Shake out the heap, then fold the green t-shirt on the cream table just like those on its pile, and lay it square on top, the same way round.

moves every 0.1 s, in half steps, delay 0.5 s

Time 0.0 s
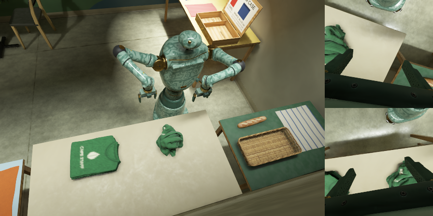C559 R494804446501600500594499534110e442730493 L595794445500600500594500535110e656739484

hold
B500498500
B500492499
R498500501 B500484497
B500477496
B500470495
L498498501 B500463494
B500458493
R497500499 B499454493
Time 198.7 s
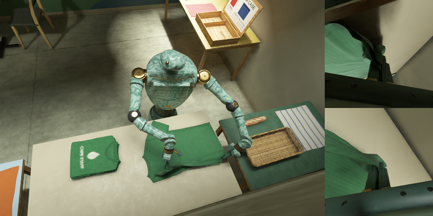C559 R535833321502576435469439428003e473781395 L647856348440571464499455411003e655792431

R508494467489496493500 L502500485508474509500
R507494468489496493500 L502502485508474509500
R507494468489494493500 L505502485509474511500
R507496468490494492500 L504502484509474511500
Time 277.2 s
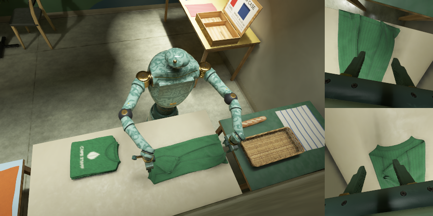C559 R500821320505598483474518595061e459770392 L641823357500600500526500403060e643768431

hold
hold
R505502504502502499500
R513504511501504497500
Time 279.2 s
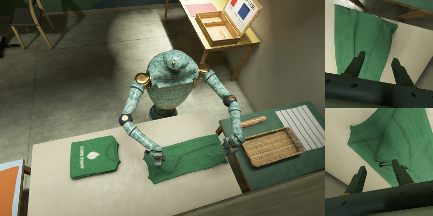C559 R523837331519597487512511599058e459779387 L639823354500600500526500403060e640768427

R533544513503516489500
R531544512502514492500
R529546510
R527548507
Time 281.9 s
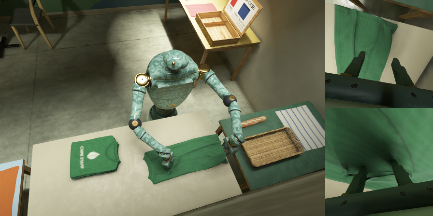C559 R546868337531594486540500591055e474797388 L639823354500600500526500403060e640768427

R528500492
R528500492
R528500492
R530500491
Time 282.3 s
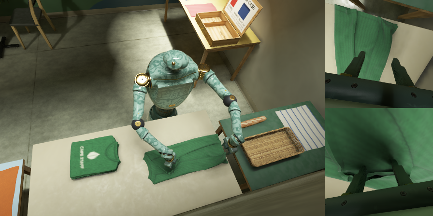C559 R550868336531594486540500592055e479797388 L639823354500600500526500403060e640768427

R530500491
R528500492
R528500492
R528498492
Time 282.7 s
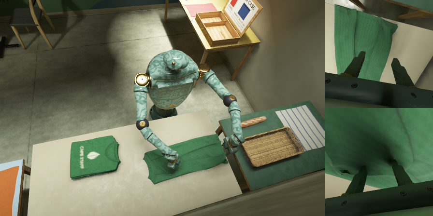C559 R556868334531594487540500592055e487797389 L639823354500600500526500403060e640768427

R520488495
R511476496
R507470496
R505470497
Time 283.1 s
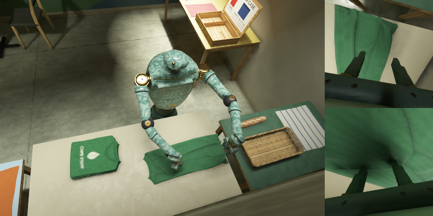C559 R563868332531594487540500592055e497797390 L639823354500600500526500403060e640768427

R506472499
R504476500
R503482498
R502488499
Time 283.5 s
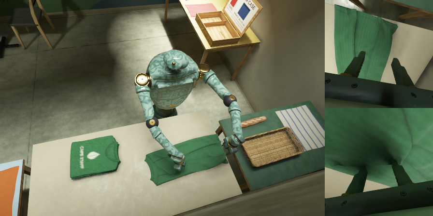C559 R567866331531594486540500592055e503796391 L639823354500600500526500403060e640768427

hold
hold
hold
R491492501500498500500
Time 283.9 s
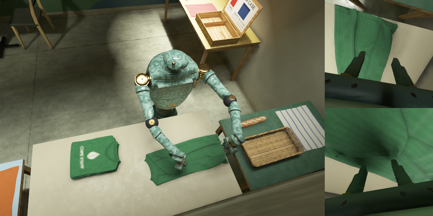C559 R568861330531594486540500592055e502793390 L639823354500600500526500403060e640768427

R482482501499494503505
R466466497498488508500e463474485
R452454498496482512504e451468480
R435444497496476516500
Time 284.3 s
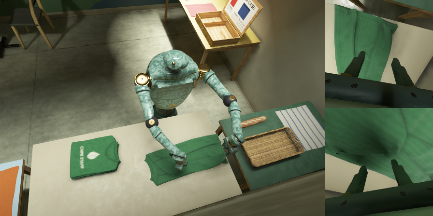C559 R568859330531594486540500592055e503793390 L639823354500600500526500403060e640768427

R425442499495474519504
R419448497495472519500
R416456497495472519504
R415468498495472519500
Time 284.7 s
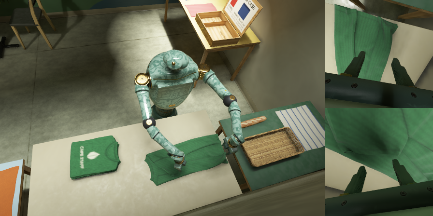C559 R563854330528595487535503594063e498791388 L639823354500600500526500403060e640768427

R415482498497472518505
R413492499505474516500
R411496500510476513505
R409498501512478512500
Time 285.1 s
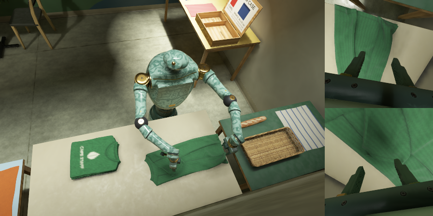C559 R548844329518597487515511598071e485784384 L639823354500600500526500403060e640768427

R409500501512478512503
R414500500511480510500e467490503
R426500500510482508500
R447498501508488505500
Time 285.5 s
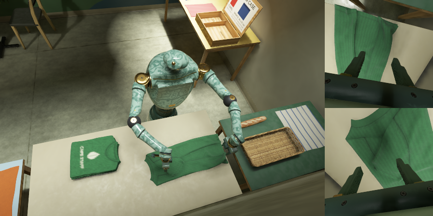C559 R530840329509599489495512599081e473781384 L639823354500600500526500403060e640768427

R466498502505494504500
hold
R496500500501498502500
hold
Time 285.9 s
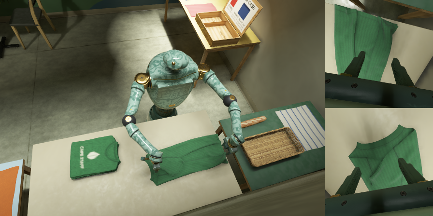C559 R513841328503600496480504598084e464780385 L639823354500600500526500403060e640768427

hold
R501506502500500500503
R503514501500500500504
R505530501500498500500
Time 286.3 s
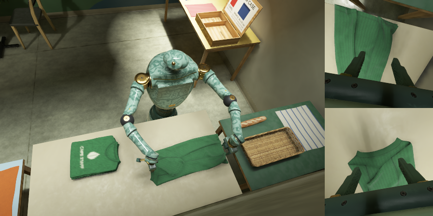C559 R505840328500600500474500597084e461779386 L639823354500600500526500403060e640768427

R505544501
R505556501498496501500
R507560500498494501505
R508562502
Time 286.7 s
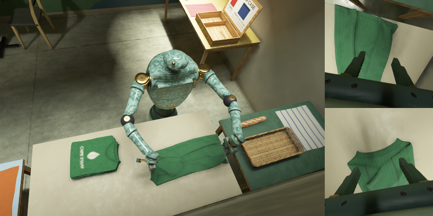C559 R505842328500600500474500596088e462780386 L639823354500600500526500403060e640768427

R508562502499496498500
R507558500499496498500
R505552501498496501500
R505538501
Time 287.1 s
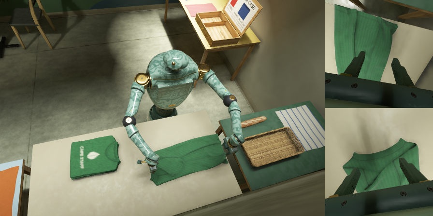C559 R507850328500600500472500596088e464784386 L639823354500600500526500403060e640768427

R503522501500498500503
hold
hold
R500498500
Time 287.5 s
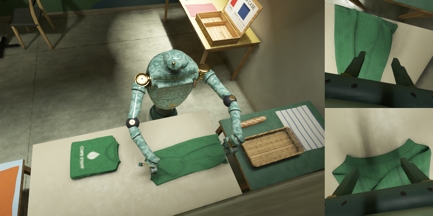C559 R509864328500600500468500595093e470791387 L639823354500600500526500403060e640768427

hold
hold
hold
R499502503
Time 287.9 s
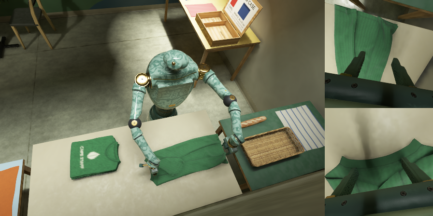C559 R509869328500600500467500594096e473794388 L639823354500600500526500403060e640768427

R498506501
R500510500
R501510502
R501510502
R500498500
R499498503
R498500501500500500497
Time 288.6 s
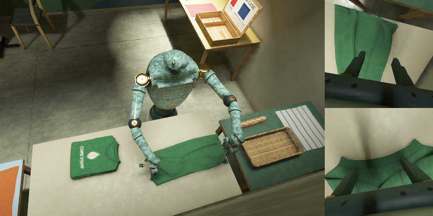C559 R509870328500600500467500594096e473795388 L639823354500600500526500403060e640768427

R499500503500500500500
hold
hold
hold
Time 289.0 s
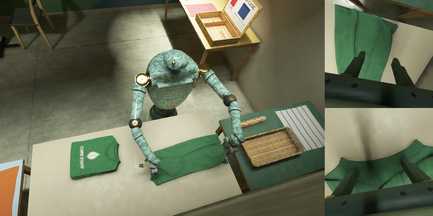C559 R509870328501600500467501594096e474795388 L639823354500600500526500403060e640768427

R497500502
R494500501500500500503
R487502501501502502500
R480502502
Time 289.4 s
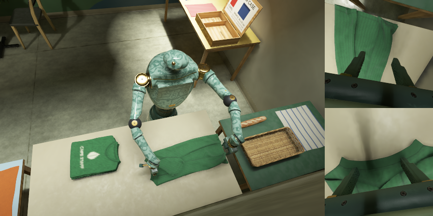C559 R509871328500600500467500594093e473795388 L639823354500600500526500403060e640768427

R474502504500504500497
R469502502500504500500
R469502502501504502509
R469502502
R469502502501504502500
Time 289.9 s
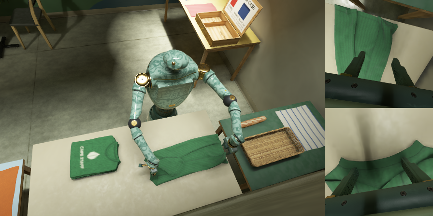C559 R508871328500600500468500595096e473795388 L639823354500600500526500403060e640768427

R467502503
R469502502
R468502501503502501500
R469502500
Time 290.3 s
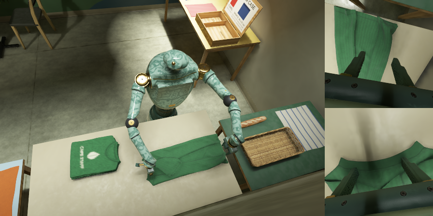C559 R502871328500600499470501595096e468795389 L639823354500600500526500403060e640768427

R468502501
R466502502501502502500
R468502501
R468502501
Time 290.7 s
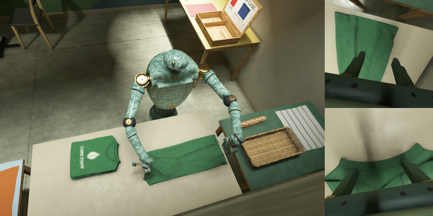C559 R496871328500600499472501596095e463795390 L639823354500600500526500403060e640768427

R468502501500502500500
R469502502
R468502501503502501500
R469502500
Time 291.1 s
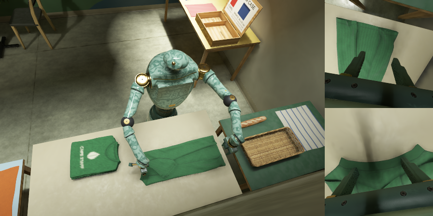C559 R491871328500600500472500596095e460795391 L639823354500600500526500403060e640768427

R469502500501502502500
R467502499
R467502499501502502500
R471502499
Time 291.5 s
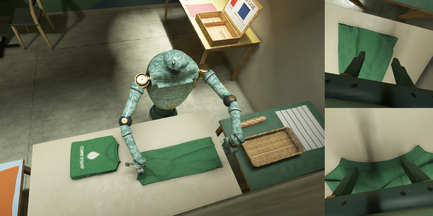C559 R485871327500600499473501596095e456795392 L639823354500600500526500403060e640768427

R476502498503502501500
R481502500
R487502501501502502500
hold
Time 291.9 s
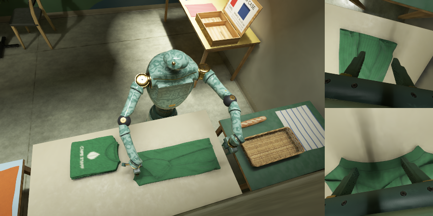C559 R478871327500600499474501597095e454795392 L639823354500600500526500403060e640768427

hold
R497502502
hold
hold
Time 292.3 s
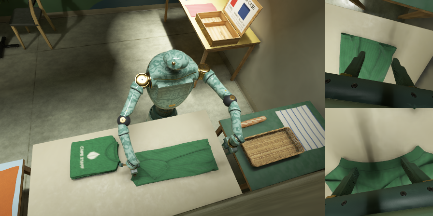C559 R474871326500600500475500597095e453794393 L639823354500600500526500403060e640768427

R497492502
R497480502
R498458501
R502440499
R504440500497494499500 L501498502497506499500
R508450502497484499500 L500500500495512496500
R519462508496478500500 L498502497494518494500
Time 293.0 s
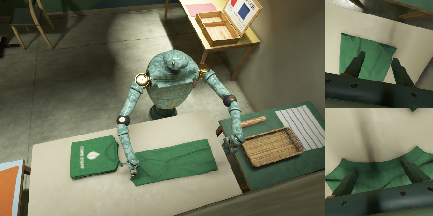C559 R473870326499600500476500597095e453794393 L639823354500600500526500403060e640768427

R533468513493472500500 L497502495493522492500
R546474519493470500500 L499504494491522493500
R559474525493470500500 L496504493491524493500
R574476530493470500500 L494506490491524493500
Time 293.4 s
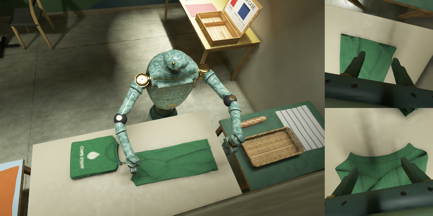C559 R473859326499600499473501596095e448790393 L639823354500600499523498403060e641768427

R583480534491470501500 L491508489491524493500
R591482539491470501500e513494490 L491510489491524493500
R596484543493470500500 L490510487490524492500
R598484544493472500500 L490510487490522492500
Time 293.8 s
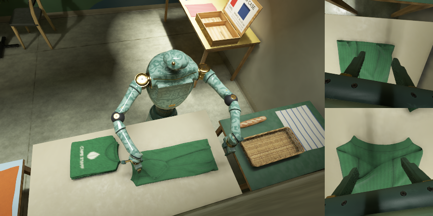C559 R481852330500600493454506588095e444787395 L639823353505600493508493401060e643769428

R603486543493470500500 L489510486491522493500
R603490543493470500500 L487510487491524493500
R601492544493470500500 L487512487491524493500
R598492544493470500500 L487512487491524493500
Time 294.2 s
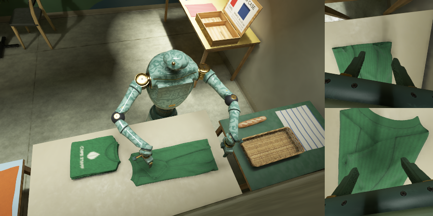C559 R496849336501599487437510577095e445786394 L637825350508599487491488401060e644770429

R593494542491470501495 L487510487491524493500
R585496537490472503500 L487510487492524491500
R581498533489474504493 L486512488493526488496
R579498534489476504500 L484514489493528488500
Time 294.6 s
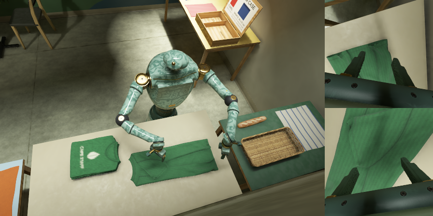C559 R520846347504598482421514559095e452787391 L635828347510597478472482406060e644772429

R577498535487478505493 L486516488495528487500
R579498534488478507500 L486516488495528487497
R579498534488478507493 L483516487495530487495
R576500534488476507500 L480516486495530487500
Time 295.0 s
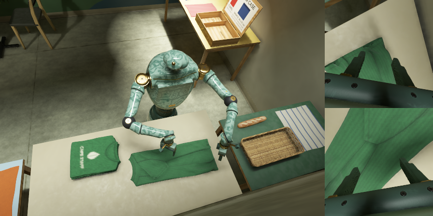C559 R539845355507597476410516540083e463789388 L632831344512595471454479413059e644774430

R576500534487476505493 L480518486496528486497
R577500535487478505500 L478520487496528486500
R579500534487478505493 L477520486495528487500
R579502534485478507500 L476520484495528487500
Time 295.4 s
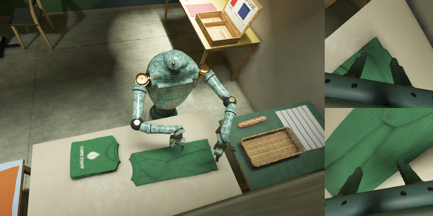C559 R553845361507595470404515525076e477790386 L630834341514593466438481424053e643776429

R579504534485478507492 L476522484495528487495
R579504534488478507500 L476524487495528487500
R577506535488478507495 L475524485495528487500
R571506532487478505500 L476522487496526489500
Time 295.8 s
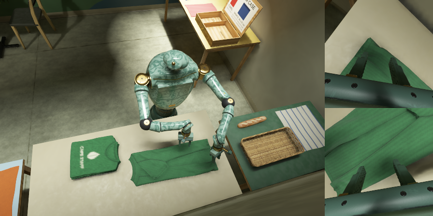C559 R572845370508592462401511506055e493790387 L625838338515590459420487442048e641778428

R561506529489480504500 L478520487497522490500
R545504520492486502500 L483512491498516492500
R527504514496492500500 L490506495499512494497
R511502507 L496502498
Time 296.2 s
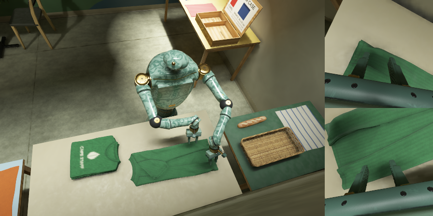C559 R586846376509589455401505491047e510791392 L621843335515587454410493458043e638781426

R504500502500498500500
L498500501
hold
hold
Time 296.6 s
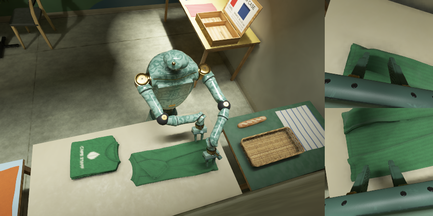C559 R600848382512585449403500477042e522792398 L616847332513585449403499474043e635783425

hold
B500503499
B500512498
B501525496
B501536493
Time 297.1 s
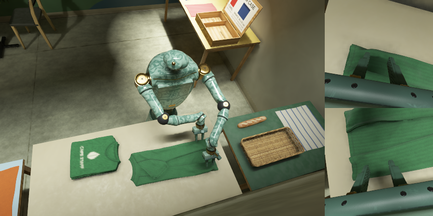C559 R601848382513585449403500476042e523792399 L616848331513585449403500476040e634784425

B501543492
B501542492
B501537493
B500526495
hold
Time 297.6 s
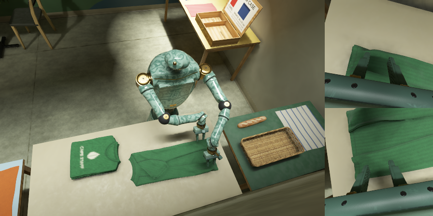C559 R605848383513585449403500476042e527792400 L619847332513585449403500476040e639784425

hold
hold
hold
hold
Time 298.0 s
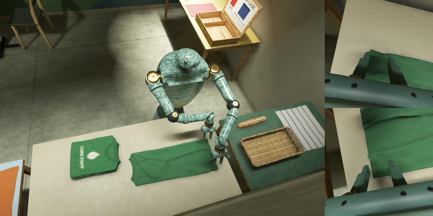C559 R618848385511585449402500478042e542792404 L632848334511585449402500478040e654784427

hold
hold
hold
hold
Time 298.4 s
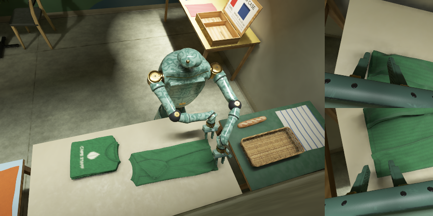C559 R621848386511585449402500479042e544792405 L634848335511585449402500479040e656784427

hold
R500506500 L498506501
R500514500 L498514501500500500503
R502528499 L499530503
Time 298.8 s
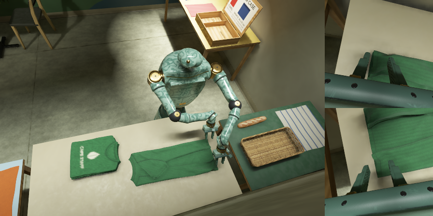C559 R622848386511585449402500479042e544792405 L635848335511585449402500479040e657784428

R503540498500500500503 L499540503
R504548500 L498548504
R503548498497500499500 L498550504500500500503
R503546498 L498550504
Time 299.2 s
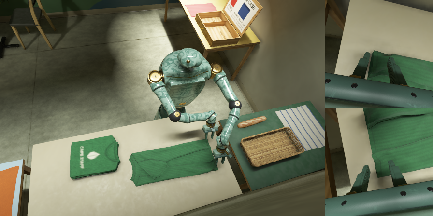C559 R622848386511585449402500479042e544792405 L635848335511585449402500479040e656784428

R503542498 L498546504
R502532499 L499534503
R500522500 L499520503497500499500
L499508503
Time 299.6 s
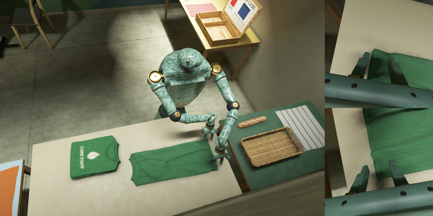C559 R623856385511585449402500479045e546796408 L634856335511585449402500479043e654789428

hold
hold
hold
R501502502 L500502500
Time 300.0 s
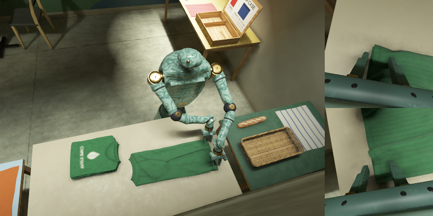C559 R624865385511585448402500479045e547800411 L634865335511585449402500479046e650794428

R501506502 L500506500
R499508503 L498508501
R498506501 L499508503
R498504501 L499506503
R500504500 L500504500
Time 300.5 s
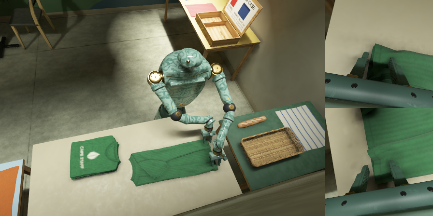C559 R624866385511585448402500479045e547801412 L634867336511585448402500479046e650795428

R500504500 L500504500
R500504500 L498504501
R498504501 L498504501
R499504503 L500504500
